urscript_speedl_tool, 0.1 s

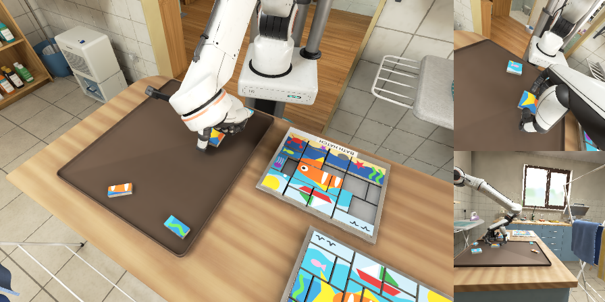R -43 513 470, -16 98 8, 44 0 90, 30, tips 23 30 157, 23 102 158, 9 62 105, -14 57 94, -30 55 85. Base. Camera 526, 0 78 63, 100 0 0

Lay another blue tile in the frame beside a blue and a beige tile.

speedl(in_tool([-0.005, 0.002, 0.011, 0.00, 0.00, 0.00]), a=5)
rq_move(198)
set_thumb([0.000, 0.000, 0.000])
set_index([0.000, 0.000, 0.000])
set_middle([0.000, 0.000, 0.000])
set_ring([0.000, 0.000, 0.000])
set_little([0.000, 0.000, 0.000])
set_base([0.000, 0.000, 0.00])
